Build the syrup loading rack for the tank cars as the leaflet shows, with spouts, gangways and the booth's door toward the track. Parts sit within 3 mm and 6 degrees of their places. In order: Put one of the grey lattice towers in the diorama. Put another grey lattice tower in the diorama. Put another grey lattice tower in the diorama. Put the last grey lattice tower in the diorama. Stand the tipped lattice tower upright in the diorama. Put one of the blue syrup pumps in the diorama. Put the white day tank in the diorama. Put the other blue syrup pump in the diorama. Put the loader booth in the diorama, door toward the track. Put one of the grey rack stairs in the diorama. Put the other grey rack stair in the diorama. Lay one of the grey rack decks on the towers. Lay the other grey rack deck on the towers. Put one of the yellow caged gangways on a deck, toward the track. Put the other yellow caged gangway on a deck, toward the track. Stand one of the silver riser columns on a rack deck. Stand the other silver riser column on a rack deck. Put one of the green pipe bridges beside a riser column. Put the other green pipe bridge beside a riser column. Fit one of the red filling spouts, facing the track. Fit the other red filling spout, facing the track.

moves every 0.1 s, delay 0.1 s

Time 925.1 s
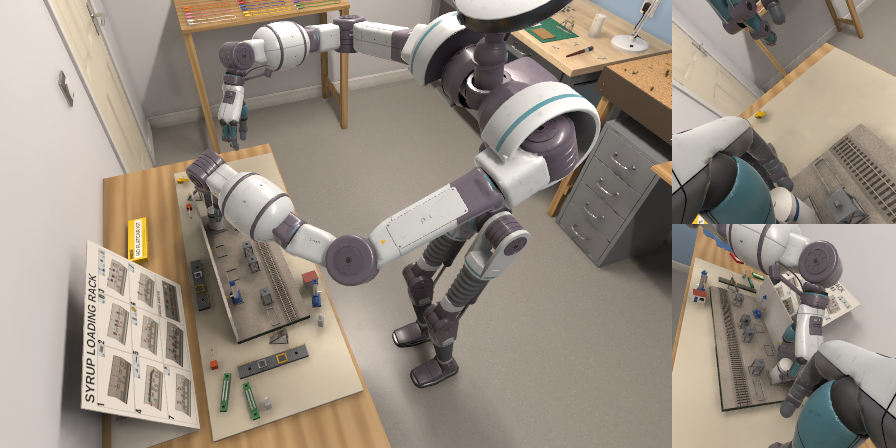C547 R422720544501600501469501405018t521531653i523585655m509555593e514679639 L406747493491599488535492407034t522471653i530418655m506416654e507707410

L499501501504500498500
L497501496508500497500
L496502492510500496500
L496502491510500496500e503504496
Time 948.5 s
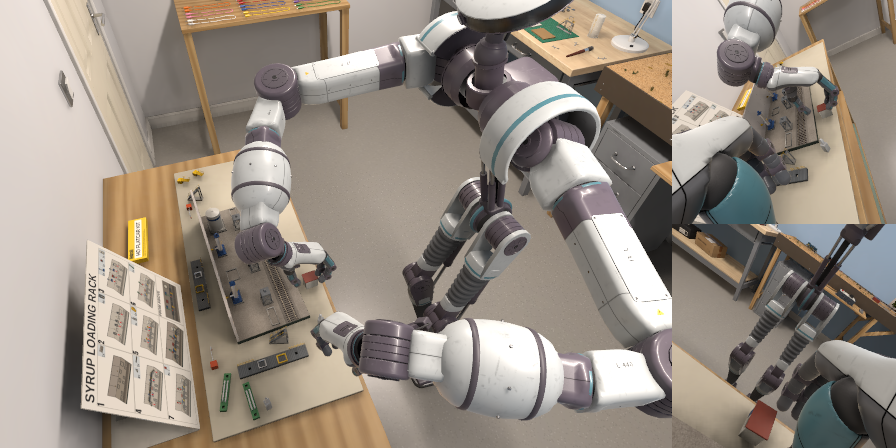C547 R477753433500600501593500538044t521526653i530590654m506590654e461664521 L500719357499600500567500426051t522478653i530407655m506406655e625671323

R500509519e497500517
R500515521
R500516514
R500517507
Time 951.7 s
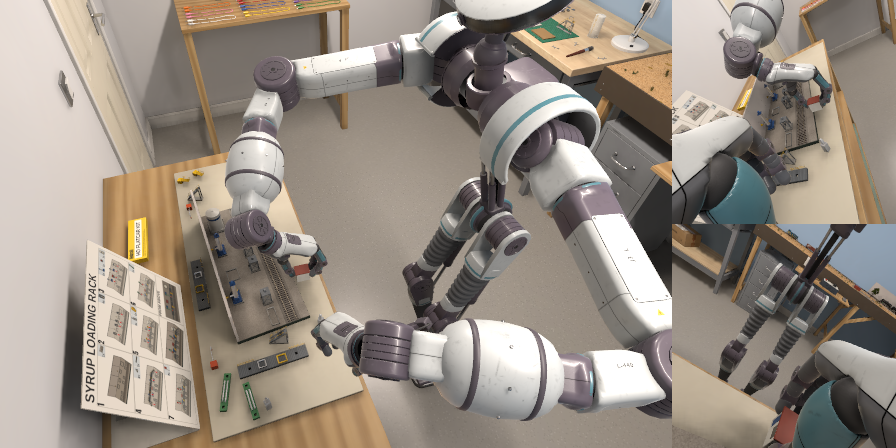C547 R471753440502600499598499520032t522531653i530583654m506583654e459665533 L500719357499600500567500426051t522478653i530407655m506406655e625671323

R464485504496530497500e499499537
R463486505496532497500e499500538
R461486505496533498500e500499539
R461486505495533499500e502498539
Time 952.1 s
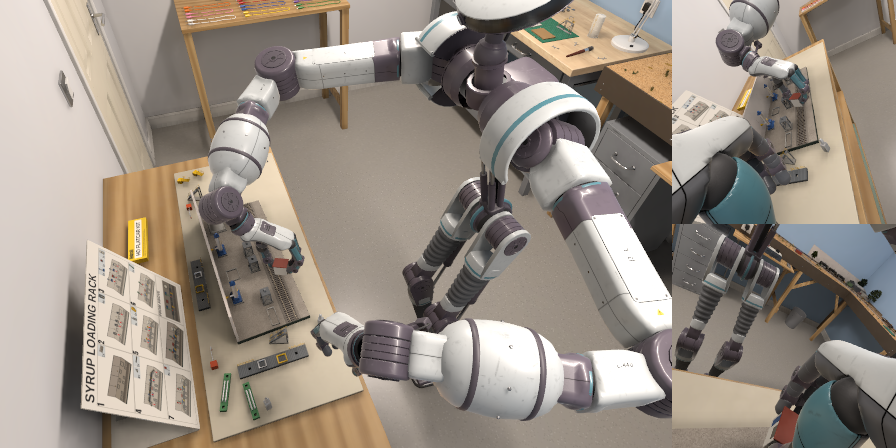C547 R457748442503600494598495478032t522531653i530583654m506583654e459664546 L500719357499600500567500426051t522478653i530407655m506406655e625671323

R461487505495532499500e503498539
R462487505494532499500e504497537
R463490504494532500500e505497535
R465492504495530501500e505496533
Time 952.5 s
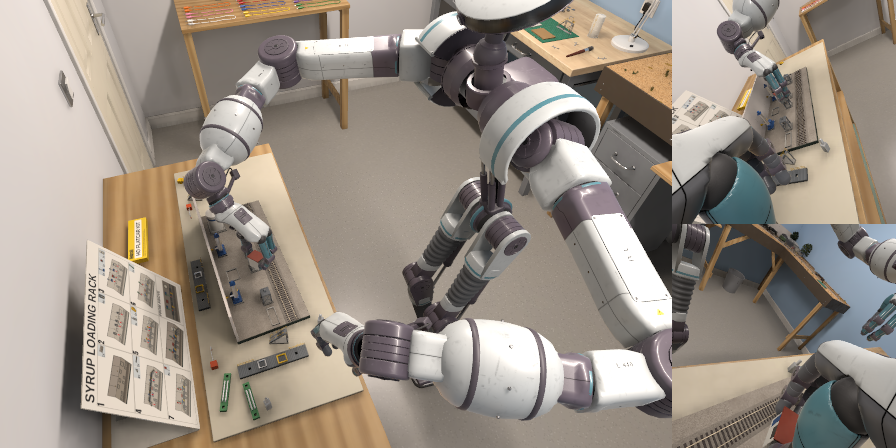C547 R441743444501599487578492439032t522531653i530583654m506583654e460663560 L500719357499600500567500426051t522478653i530407655m506406655e625671323

R468496504495528501500e505497528
R472504503496526501500
R474508502496523502500
R482519502497517502500
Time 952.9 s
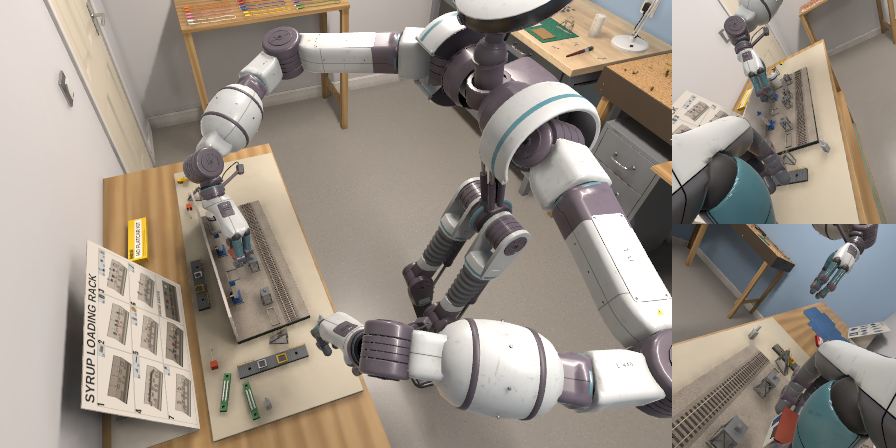C547 R428742446494598484550489414032t522531653i530583654m506583654e462662571 L499719357499600500567500426051t522478653i530407655m506406655e625671323

R489528502498511501500e502511505
R495530500499505501500e501512500
R497525499
R500516499
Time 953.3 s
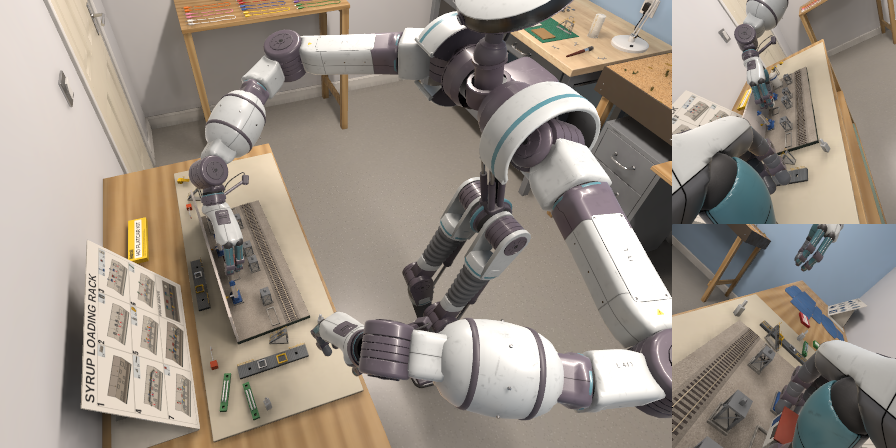C547 R424752447490598483538488408032t522531653i530583654m506583654e463665573 L500719357499600500567500426051t522478653i530407655m506406655e625671323

hold
hold
hold
hold
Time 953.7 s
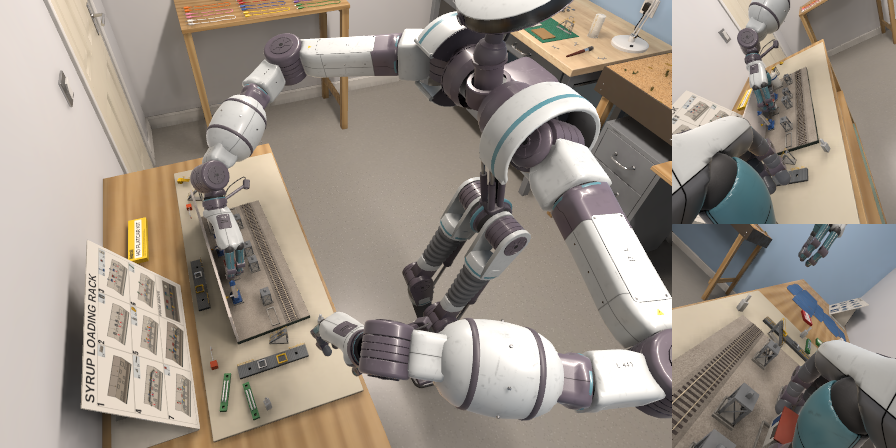C547 R424755446490598483538488408032t522531653i530583654m506583654e463668573 L500719357499600500567500426051t522478653i530407655m506406655e625671323

R500502500
R500503500
R500505500
R500506499
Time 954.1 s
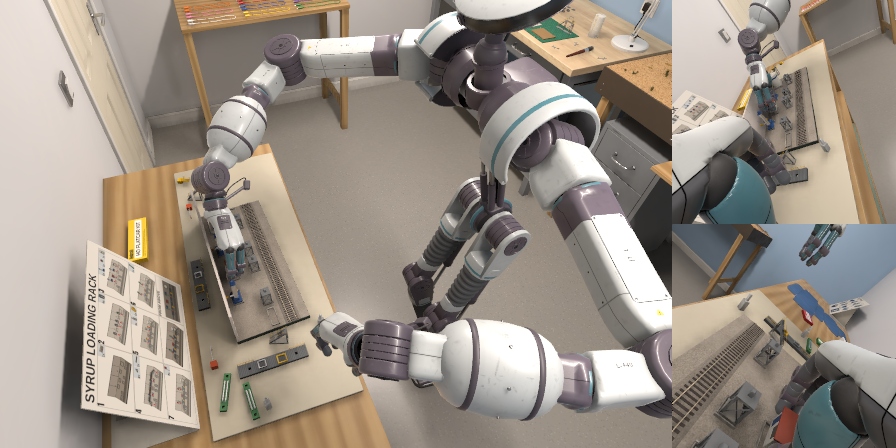C547 R424756446490598483538488408032t522531653i530583654m506583654e463668573 L499719357499600500567500426051t522478653i530407655m506406655e625671323

R500506500
R501504500
R501501501
R503500502
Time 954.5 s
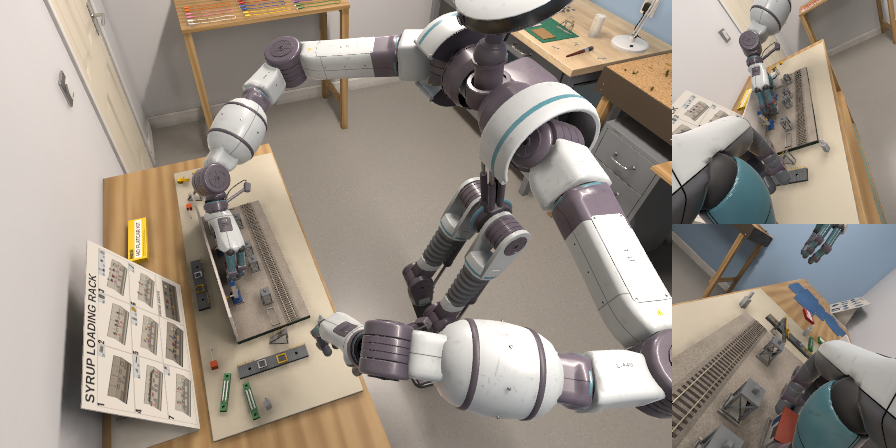C547 R424757446490598483538488408032t522531653i530583654m506583654e464670572 L500719357499600500567500426051t522478653i530407655m506406655e625671323

R502500504
R501500504
R499501501505500497500
R498502498511500494500e493486475
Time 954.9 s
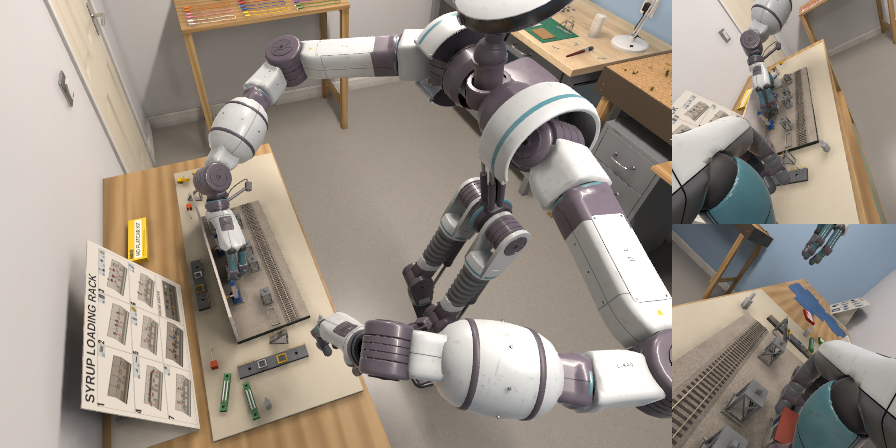C547 R425757447490598483538488408032t521531653i530584654m506584654e464670573 L500719357499600500567500426051t522478653i530407655m506406655e625671323

R496503494514500493500
R496503493514500493500
R497503496509501496500
R498500499504501499500
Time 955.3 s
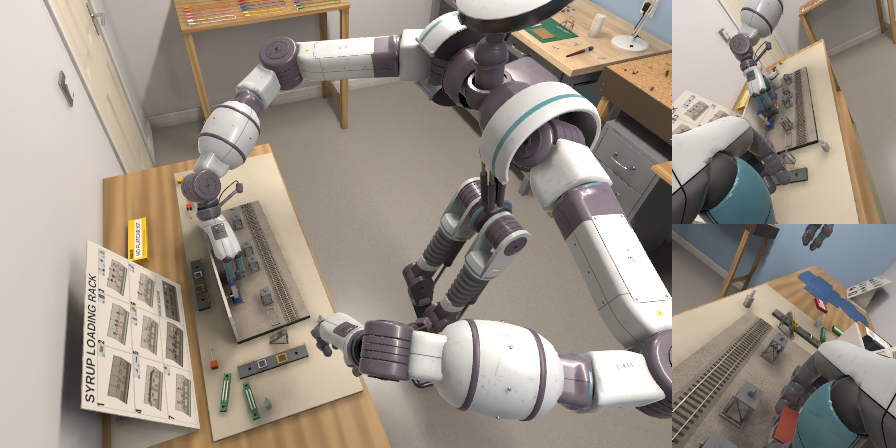C547 R424759446500600500538500407032t521531653i530584654m506583654e461665562 L500719357500600500567500426051t522478653i530407655m506406655e625672323

hold
R499500501
R499500501500500500500
hold
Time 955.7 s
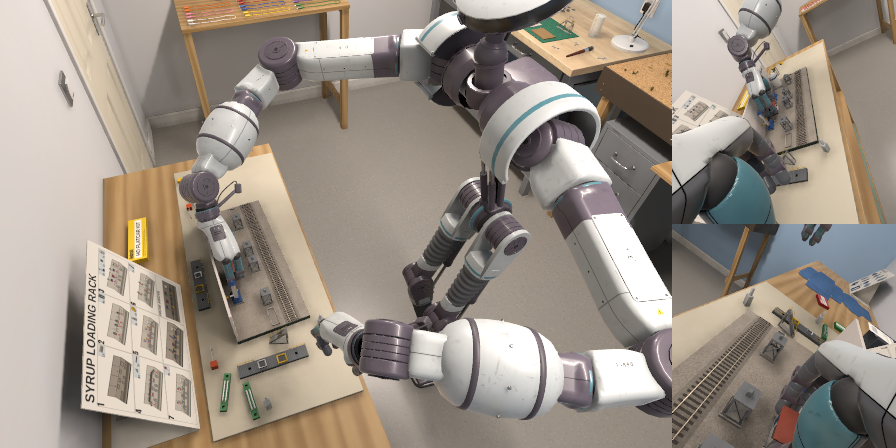C547 R424758446500600501537501407032t521531653i530584654m506584654e460664560 L500719357499600500567500426051t522478653i530407655m506406655e625671323

R499501500501500499500
R499501500501500498500
R499502500501500498500
hold
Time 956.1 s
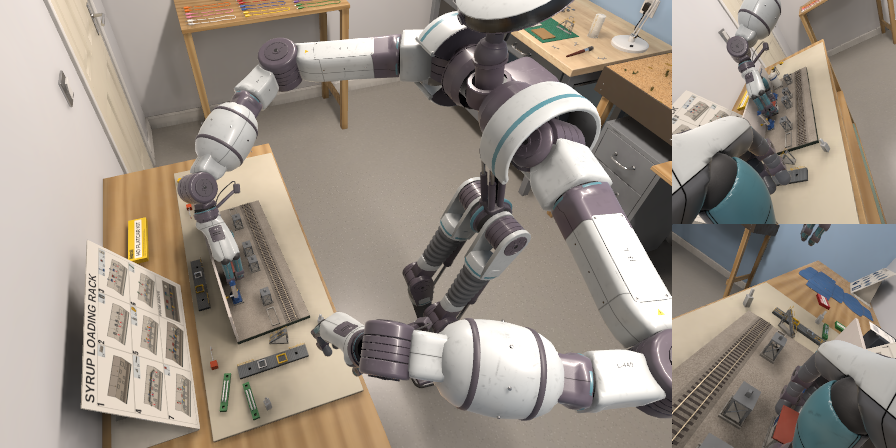C547 R424758446502600502537501407032t521531653i530584654m506584654e460665559 L500719357499600500567500426051t522478653i530407655m506406655e625671323

hold
hold
Rt500503500i500498500m500499500
R498501500t500499500i500499500m500499500
Ri500501500m500501500
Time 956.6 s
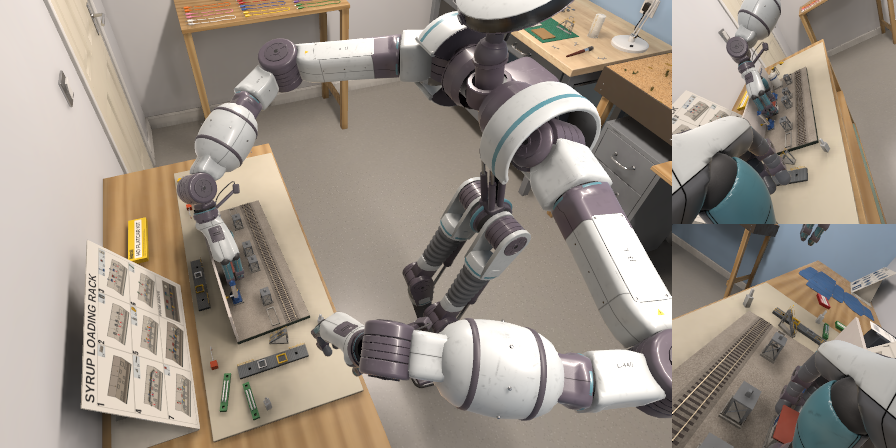C547 R424759446502600502537501407033t521531653i530584655m506584655e460665558 L500719357499600500567500426051t522478653i530407655m506406655e625671323

Rt500499500
Rt500499500i500501500m500501500
Ri500501500m500501500
Rt500495500i500505500m500505500
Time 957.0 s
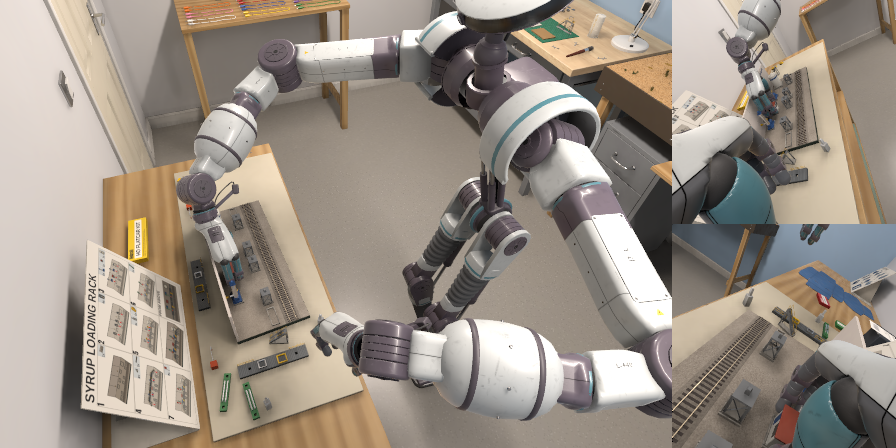C547 R423759446502600502537501407036t521530653i530586655m505586655e460665558 L499719357499600500567500426051t522478653i530407655m506406655e625671323

Rt500496500i500505500m500505500
hold
hold
hold
hold
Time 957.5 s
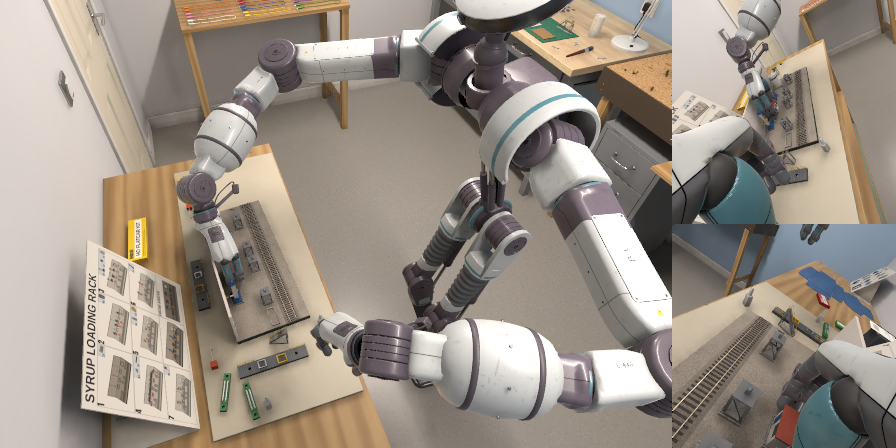C547 R423759446502600502537501407045t521526653i530591655m505591655e460665558 L500719357499600500567500426051t522478653i530407655m506406655e625671323

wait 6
R500492500
R500484500e499490503
R500475500e499484504
R501472501500500499500e499483504
R501468500e499482505
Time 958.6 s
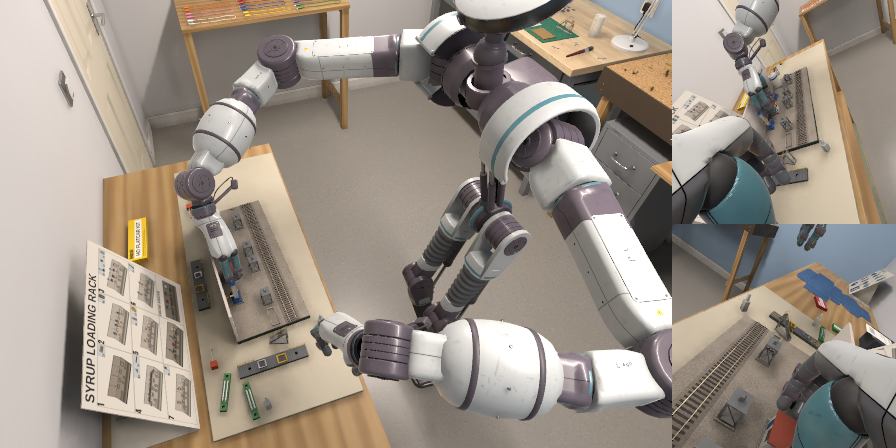C547 R423753446502600502537501407045t521526653i530591655m505591655e460662559 L499719357499600500567500426051t522478653i530407655m506406655e625671323

R500468500e500482505
R500470500e500484504
R499473500e500486503
R500485500
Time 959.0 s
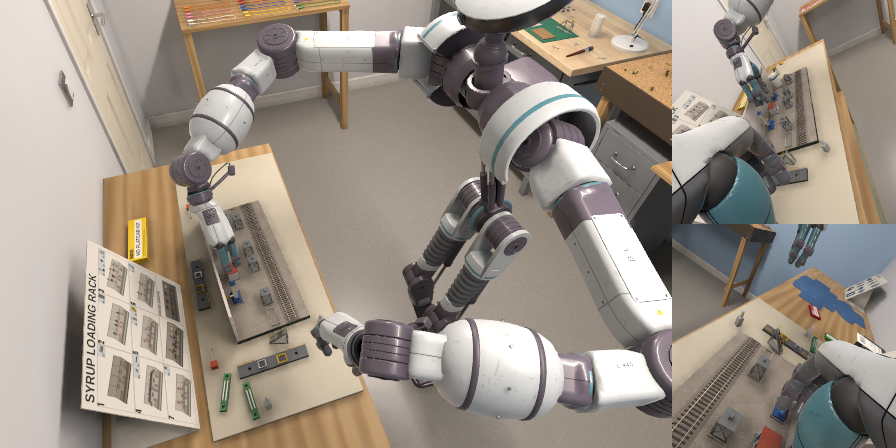C547 R423741446503600502537501407045t521526653i530591655m505591655e460654561 L500719357499600500567500426051t522478653i530407655m506406655e625671323

hold
R500499500
hold
hold
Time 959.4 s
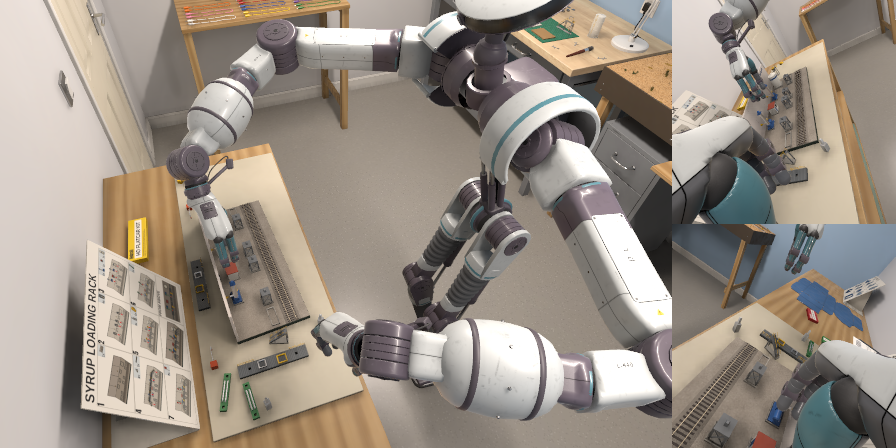C547 R423737446503600502537501407045t521526653i530591655m505591655e460653562 L500719357499600500567500426051t522478653i530407655m506406655e625671323

Rt500498500i499502500m500499499
Rt500490502i498511502m501488493
Rt500477502i495525502m502470472
Rt500469500i493528500m502469455
Rt501475498i496524497m500479454
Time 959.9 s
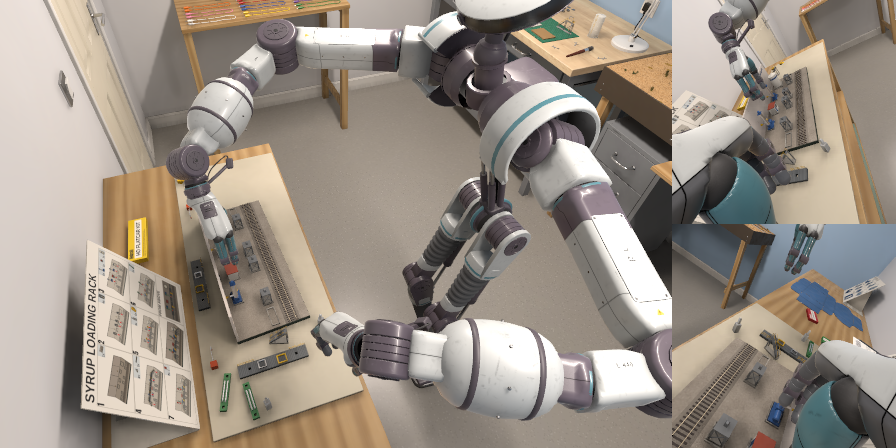C547 R423737446503600502537501407054t521515655i528604657m508575644e460653562 L500719357499600500567500426051t522478653i530407655m506406655e625671323

Rt500483497i497515496
Rt500492498i497507498m501497488
Ri498503499m501499493
Rm500500495
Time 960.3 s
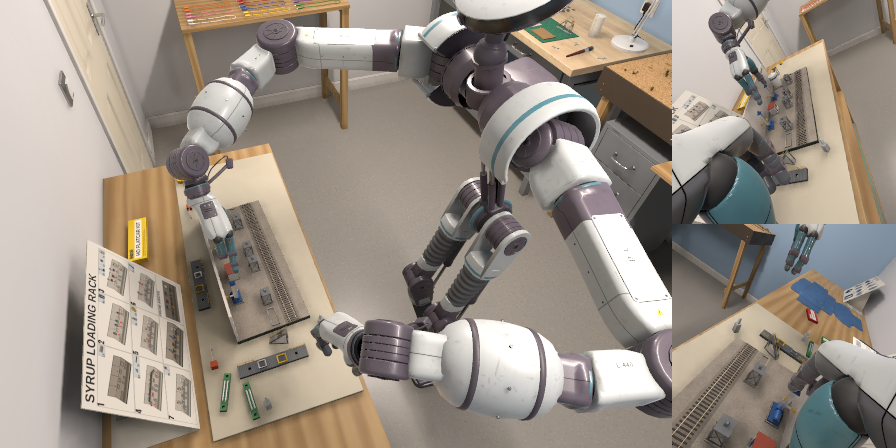C547 R423737446503600502537501407082t521488652i523628654m508554598e460653562 L500719357499600500567500426051t522478653i530407655m506406655e625671323

R499498501t500507501i499498501
R498492503t500511501i499494502
R495488509500502500500t500512501i500490502
R491489515500503500500t500511500i500490501
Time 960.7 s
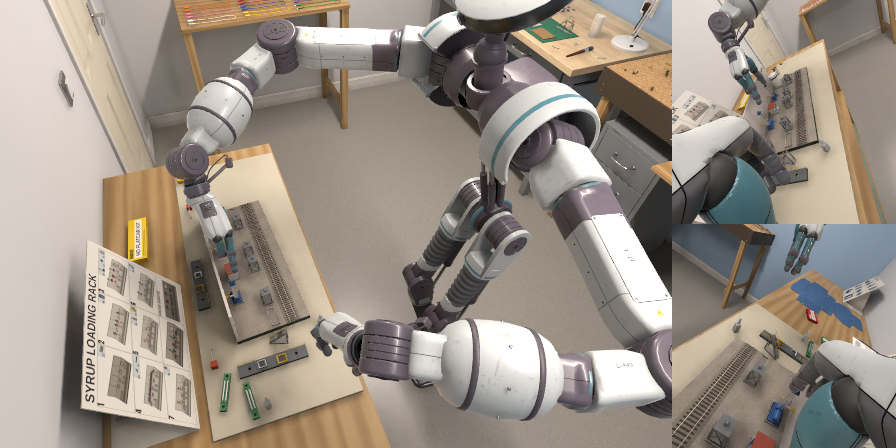C547 R423736446503600502537501407076t521493653i521626654m508554593e460652562 L500719357499600500567500426051t522478653i530407655m506406655e625671323

R487492522499504500500t500510500i500490500e504495519
R485494526499505500500t500511500i500491499e504496521
R482494531499506500500t500511500i500491500e505496525
R480496534499506500500t500511500i500490500e506499526
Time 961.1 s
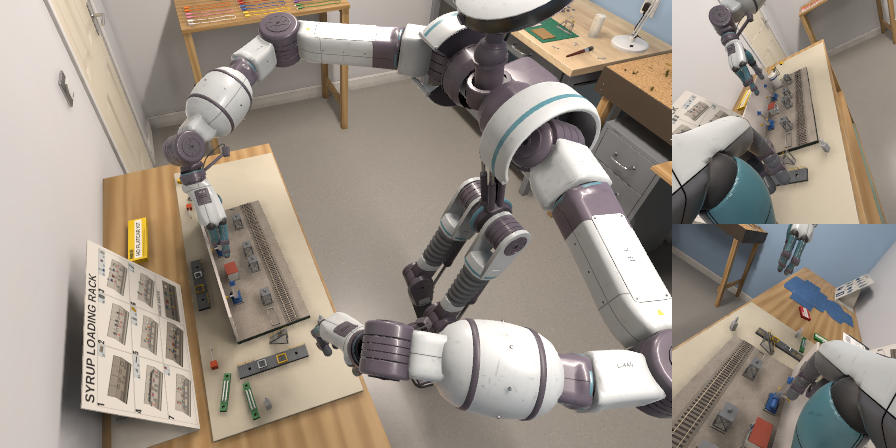C547 R419731454503600501532500405055t521507653i521612655m508554593e461650569 L500719357499600500567500426051t522478653i530407655m506406655e625671323

R478495537499506500500t500510500i500490500e507499527
R477494539499507500500t500509500i500490500e508498527
R476496541500508500500t500509500i500490500e508499526
R476497541500508500500t500509500i501489500e509500526
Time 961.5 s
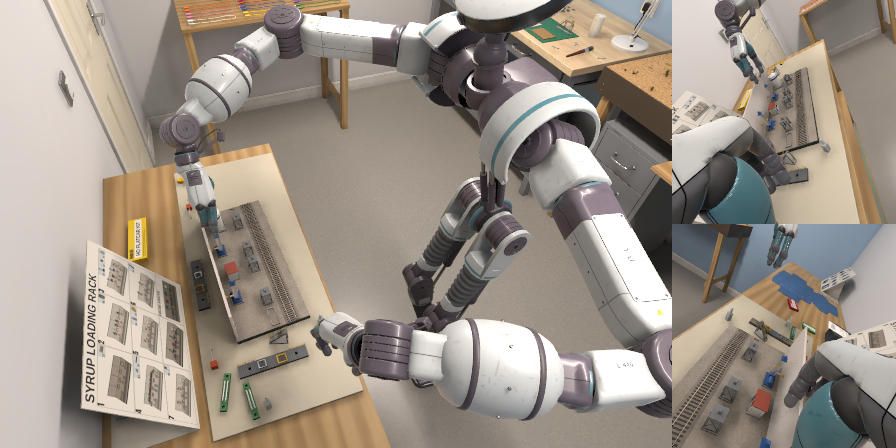C547 R411729469503600499523499403036t521520653i521599655m508554593e464649580 L500719357499600500567500426051t522478653i530407655m506406655e625671323

R476496540499507500500t500509500i501489500e509500524
R476497540499507500500t500509500i501489500e509500523
R476497540499508501500t500501499i500496499m500500499e508501521
R476498541500508501500t501511497i502486497m500500497e509501520
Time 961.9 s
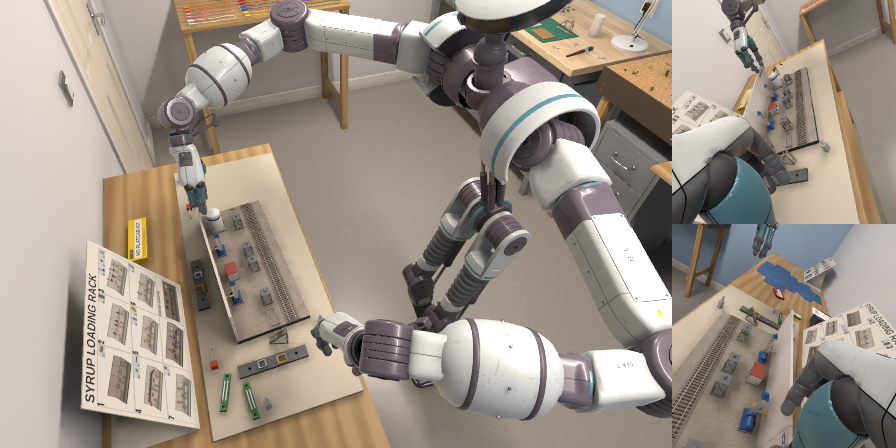C547 R401728485503600498513497401019t521531653i523586655m508554593e468649590 L500719357499600500567500426051t522478653i530407655m506406655e625671323

R476498541499507501500t500501500i500497500m500501500e509501519
R476499541499507500500t500501501e508502516
R476502541500508500500t500498501i500502501e507504515
R476500540500508501500t501511497i502489497m500500498e507503514
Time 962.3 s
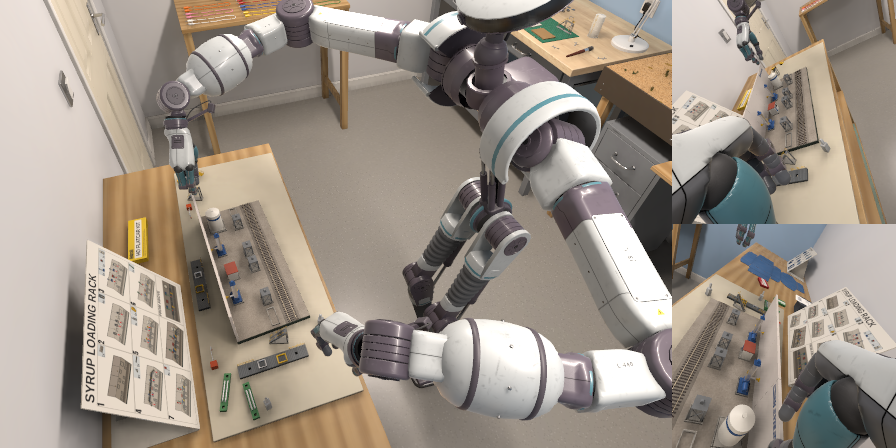C547 R392728502502600496502496400012t521535653i523580654m508555592e472650598 L500719357499600500567500426051t522478653i530407655m506406655e625671323

R477503540499507501500t500501500i500501500m500499500e506504512
R478505538499507500500m500500501e505504510
R478508536500507500500e504505507
R480512533500506501500e503508506
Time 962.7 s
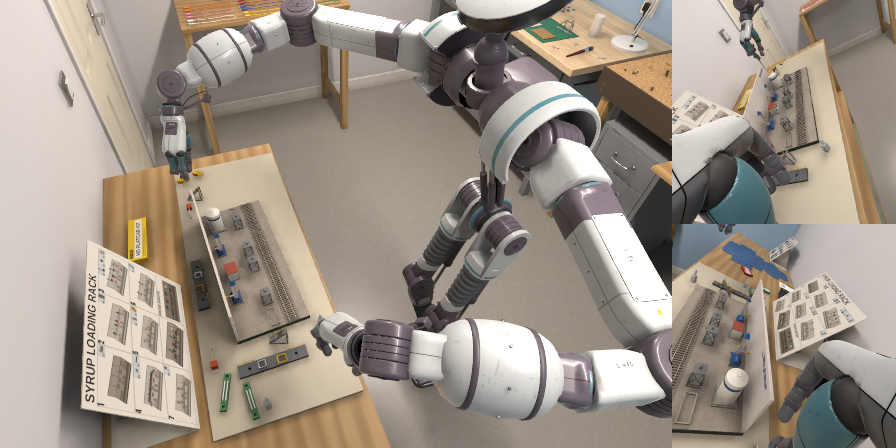C547 R383728518501600495492495400009t522537653i524579654m508554592e475652602 L500719357499600500567500426051t522478653i530407655m506406655e625671323

R483515528500505501500e503509504
R487522522500504501500e501511501
R491526515500503500500e500512498
R494527508e500512496
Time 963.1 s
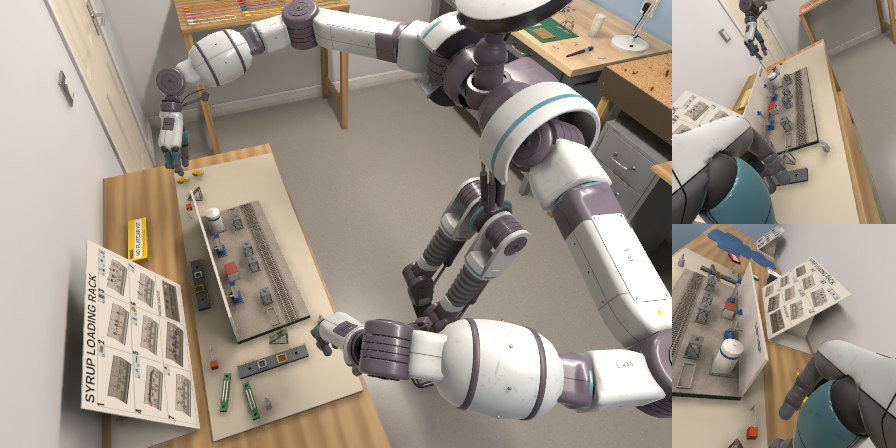C547 R377735530500600495485495401012t521535653i523581655m508555593e475656604 L500719357499600500567500426051t522478653i530407655m506406655e625671323

R498526503500501500500
R500525501
R500518501
R500509501
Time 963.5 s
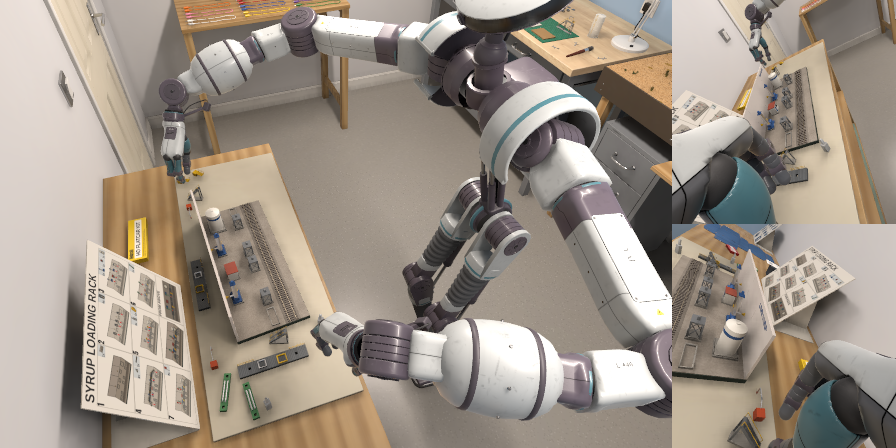C547 R376745533500600494483495402012t521535653i523581655m508555593e475661602 L499719357499600500567500426051t522478653i530407655m506406655e625671323

hold
R500500500
hold
R501502499
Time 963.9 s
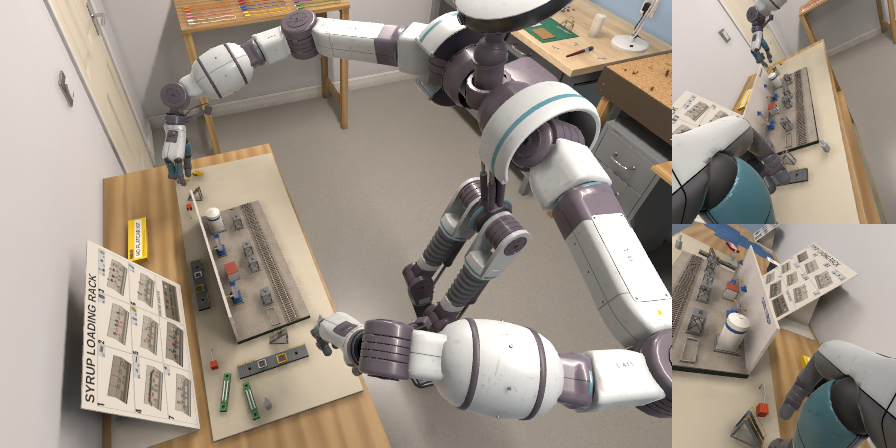C547 R376747533500600495483495402012t521535653i523581655m508555593e475662602 L500719357499600500567500426051t522478653i530407655m506406655e625671323

R508506494
R515511490
R515515490
R511517493e502503503
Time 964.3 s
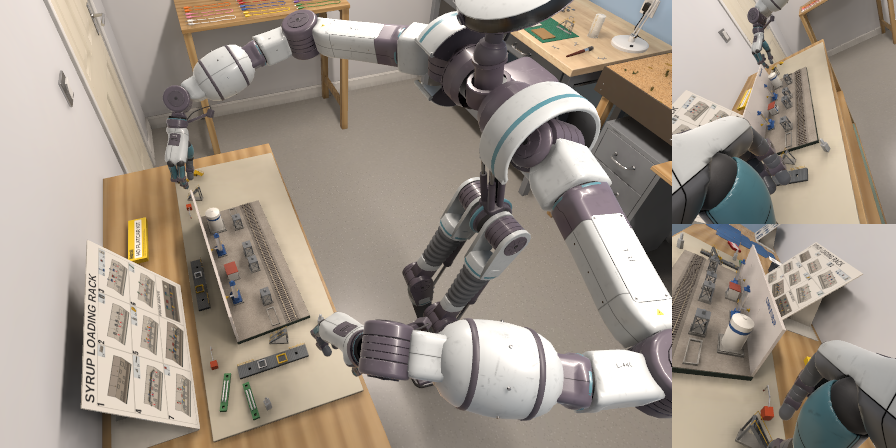C547 R378750531500600495483495402012t521535653i523581655m508555593e476663603 L499719357500600500567500426051t522478653i530407655m506406655e625671323

R505517496
R502515498
hold
R500503500
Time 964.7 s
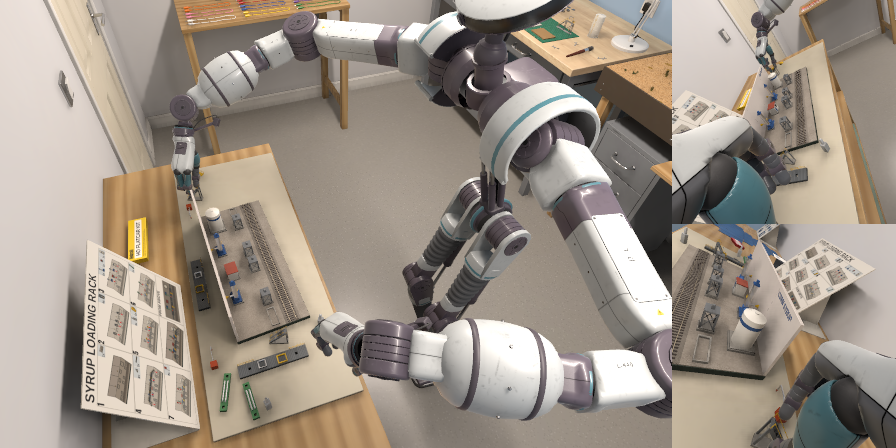C547 R381756529500600495483495402012t521535653i523581655m508555593e476665603 L500719357499600500567500426051t522478653i530407655m506406655e625671323

hold
hold
hold
Rt500503500i500498500
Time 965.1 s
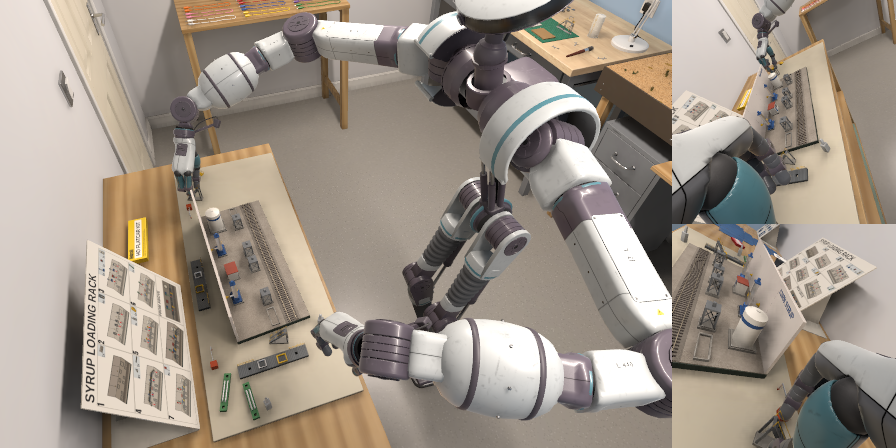C547 R381757529500600495483495402012t521535653i523581655m508555593e476665603 L500719357499600500567500426051t522478653i530407655m506406655e625671323

R500500501t500505500i500496500
R500500501500501500500
Rt500504500i500496500
Rt500504500i501496500
Ri501496500
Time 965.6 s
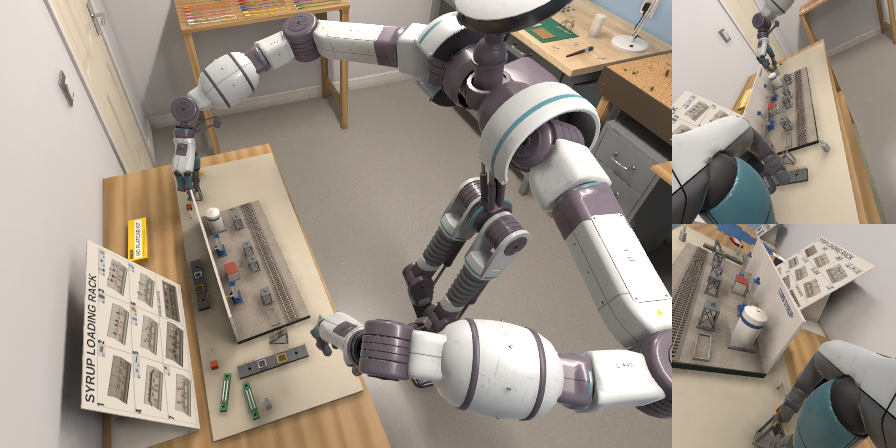C547 R381757529500600495482495402005t522540653i523577655m508555593e476665603 L500719357499600500567500426051t522478653i530407655m506406655e625671323

Rt500504500i501496500
Rt500500499i500499500
R500497500t500504499i500497499m500499498
R500494500t500505498i500495498m500499496
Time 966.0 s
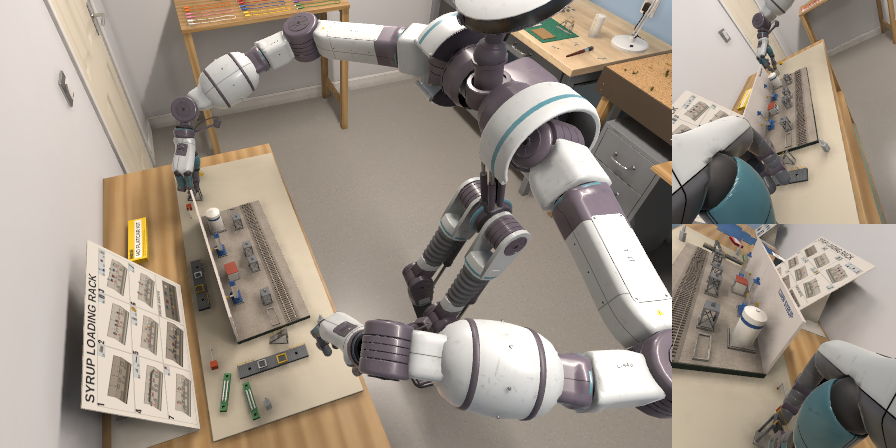C547 R381757529500600495482495402001t522543653i524574655m508555593e476665603 L500719357499600500567500426051t522478653i530407655m506406655e625671323

R500489500
R500488500m500500496
R500491500t501505499m500500496
Rm500500496
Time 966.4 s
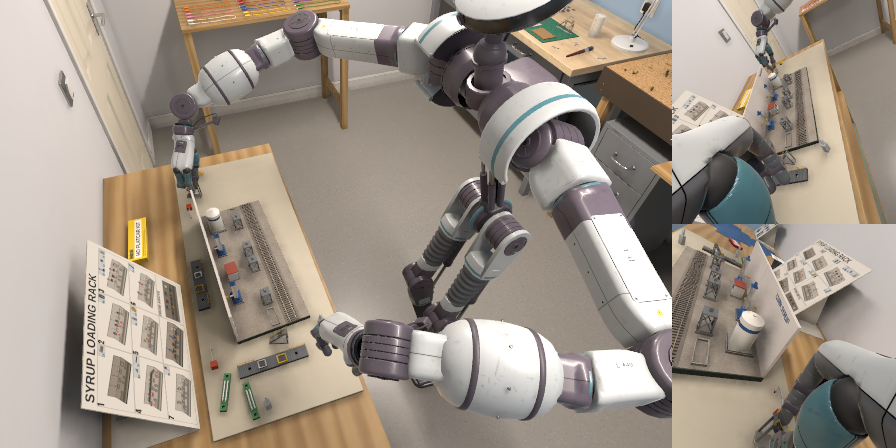C547 R381753529500600495482495402000t521543653i524573654m508554589e477664604 L500719357499600500567500426051t522478653i530407655m506406655e625671323

R500500500m500500496
R500500500
Rm500500496
R500493500
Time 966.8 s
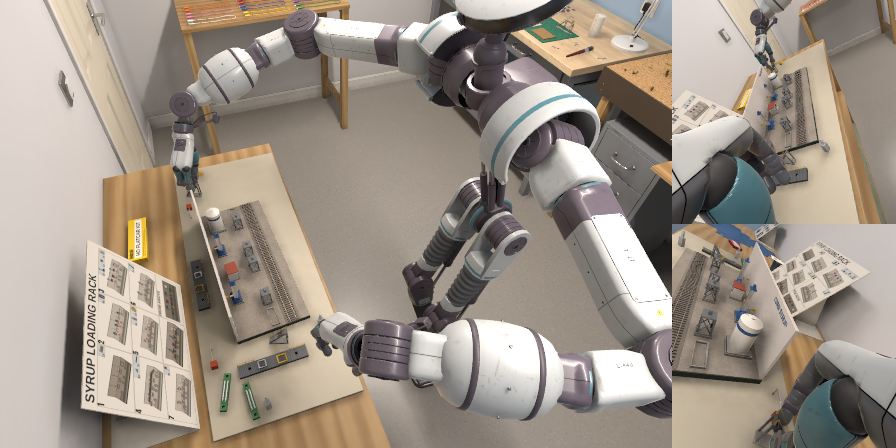C547 R381752529500600495482495402000t522543653i524573654m508554584e477663605 L500719357499600500567500426051t522478653i530407655m506406655e625671323

R500481500e501488503
R501467499501499500500e502481505
R502458498e502478506
R506455492501496500500e501479504
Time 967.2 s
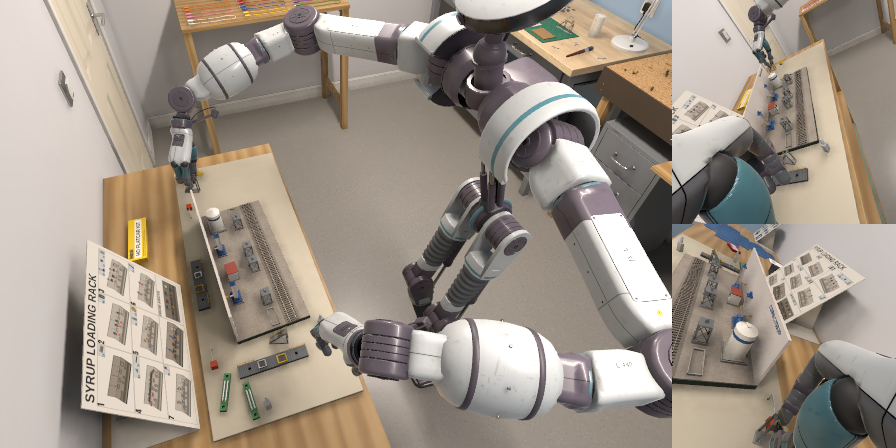C547 R381745529499600495483495402000t522543653i524573654m508554581e477659606 L499719357499600500567500426051t522478653i530407655m506406655e625671323

R510452484501492500500e500478500
R518455472501486501500e496480493
R526465461502481501500e492484486
R531478453503477501500e488490479
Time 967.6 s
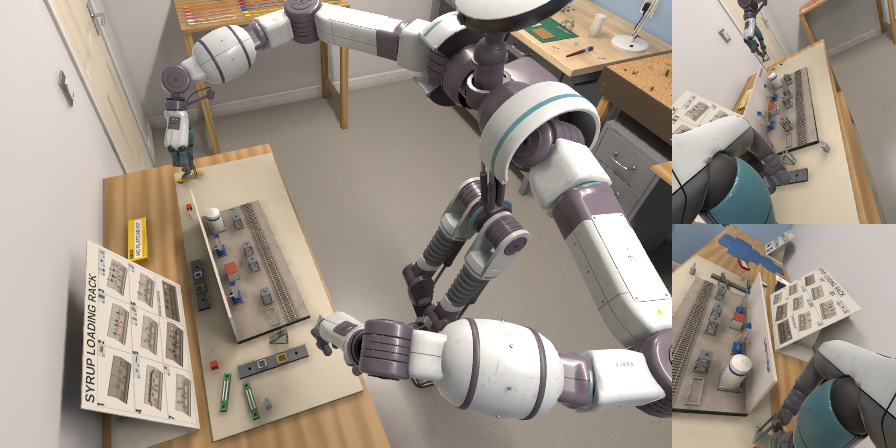C547 R385727523499600496493496400000t522543653i524573654m508554581e477651606 L500719357499600500567500426051t522478653i530407655m506406655e625671323

R534488449503475501500e485494474
R534493448502474501500e484496470
R535498448502473501500e484497466
R536501448502473502500e484499464
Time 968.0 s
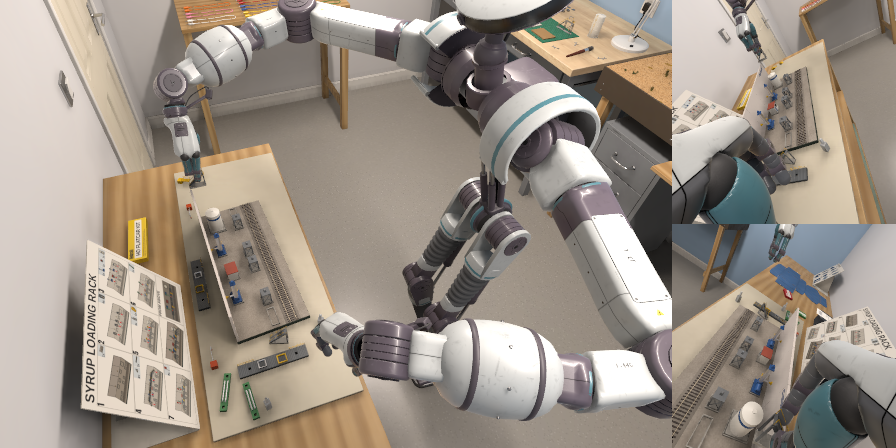C547 R397720503497600499526500403000t522543653i524573654m508554581e472647598 L500719357500600500567500426051t522478653i530407655m506406655e625672323

R536503447502474502500e484500461
R536505448502474502500e485501460
R536506448502474502500e486502457
R535507449501474503500e487502456
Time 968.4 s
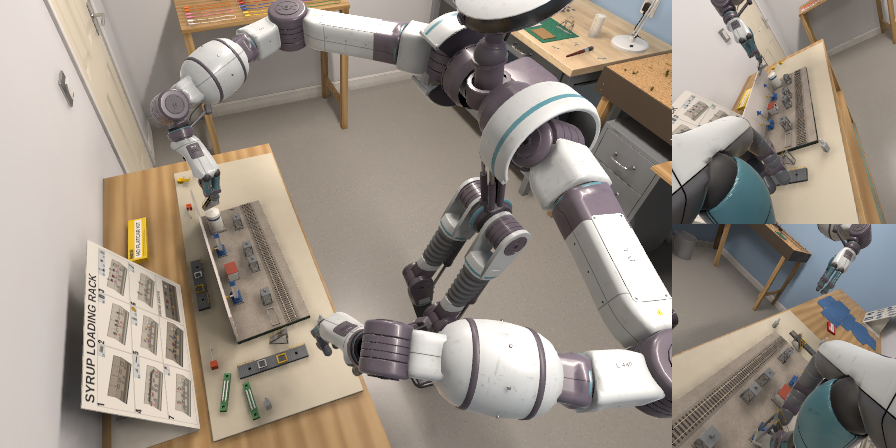C547 R411721482494600500559503419000t522543653i524573654m508554581e466647583 L500719357500600500567500426051t522478653i530407655m506406655e625672323

R535508449501474503500e489502454
R535509450500474503500e490503452
R535509449500474502500e492504450
R535510449500475502500e494504448
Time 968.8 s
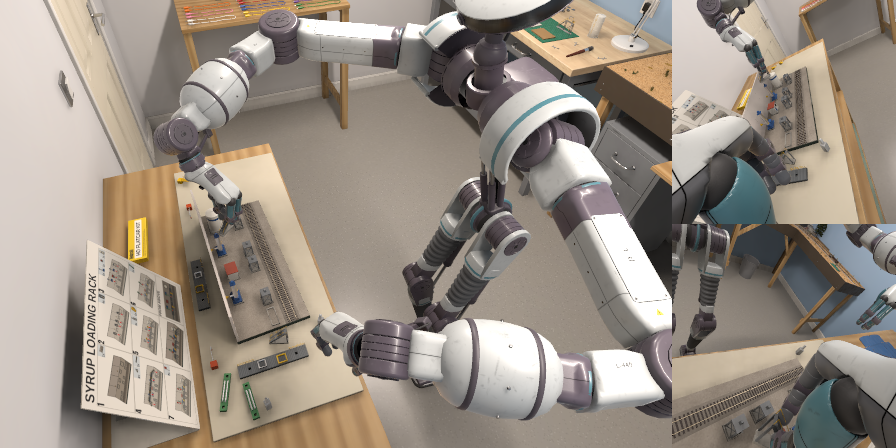C547 R424724461490600499584507446000t522543653i524573654m508554581e460648565 L500719357500600500567500426051t522478653i530407655m506406655e625672323

R535512450500475503500e496506447
R534512451499475503500e499506447
R534513452499475503500e501507447
R533516454499476503500e503508448
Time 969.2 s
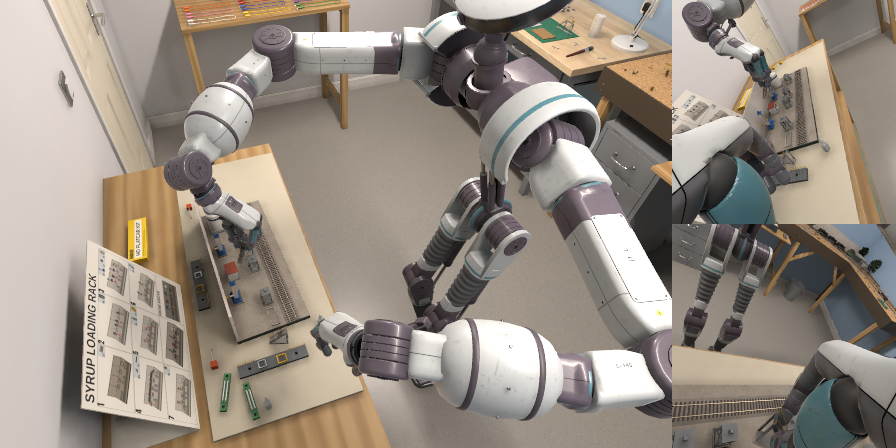C547 R437728440488599494597511479000t522543653i524573654m508554581e458650544 L499719357500600500567500426051t522478653i530407655m506406655e625671323

R530516457499478503500e505508451
R526517462499480502500e507509456
R523521467499483502500e507511461
R518525475499487501500e507514469
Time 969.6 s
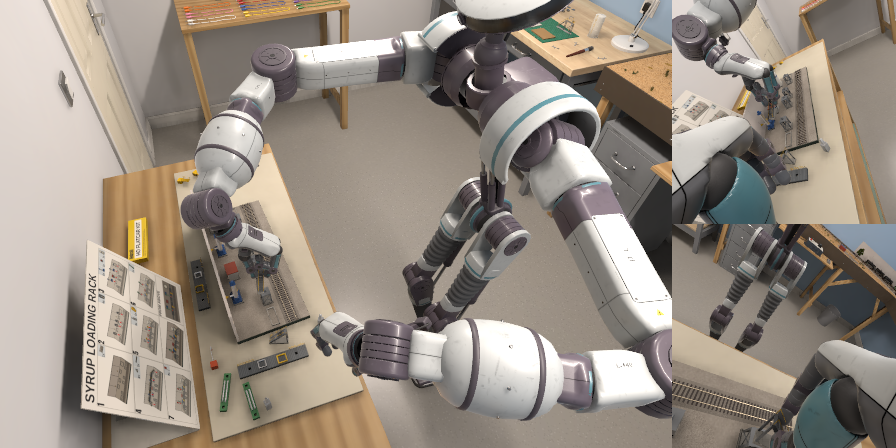C547 R449735422487599489599514510000t522543653i524573654m508554581e460653524 L500719357500600500567500426051t522478653i530407655m506406655e625671323

R512526482499491501500e506514478
R506526490499494501500e505514486
R504527495e503514492
R501519499
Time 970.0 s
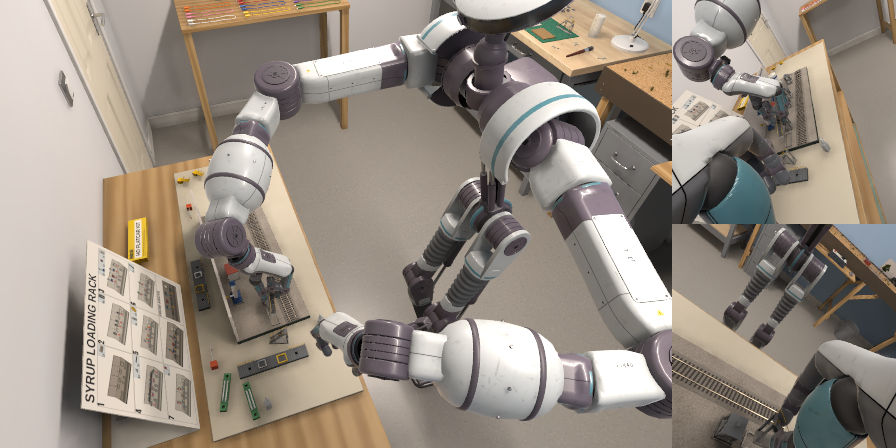C547 R455745414488598486596515524000t522543653i524573654m508554581e462659513 L500719357500600500567500426051t522478653i530407655m506406655e625671323

R500509500
R500502500
hold
hold
